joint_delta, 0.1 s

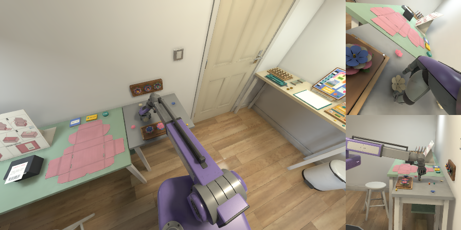R joints -17 80 203 37 -75 -86, 672 303 26, 0 0 -100, -8 100 0, 31, tips 15 13 122, 15 82 123, 6 36 87, -8 31 78, -18 32 70. Torso joints 641. Base. Camera 32 160 816, 63 -10 -77, -15 -99 0

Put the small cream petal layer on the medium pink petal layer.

R500492502501506495497t500503500i500498500m500500500r500500499l500500500 B500500500
